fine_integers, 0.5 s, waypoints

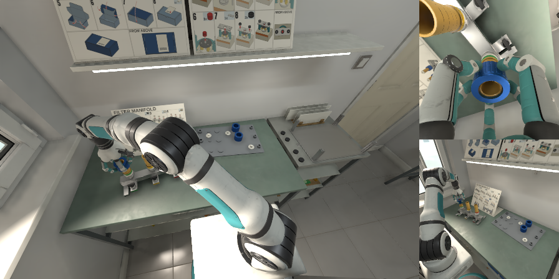R 479 523 185, 0 0 -100, -16 99 0, 54, tips 0 -31 147, 32 -10 146, 21 30 147, -21 30 147, -32 -9 147. Base. Camera 19 177 816, 65 -12 -75, -18 -98 0
47907,52261,18468,2554,-31286,19,5382,0,-3149,14658,3231,-1019,14599,2135,2975,14671,-2102,2998,14670,-3165,-929,14662,0,0,0

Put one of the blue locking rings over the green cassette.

47896,52258,14163,2553,-31295,3,3862,0,-2533,14447,2419,-845,14298,1271,2170,14283,-1452,1995,14252,-2248,-483,14269,3,0,-3
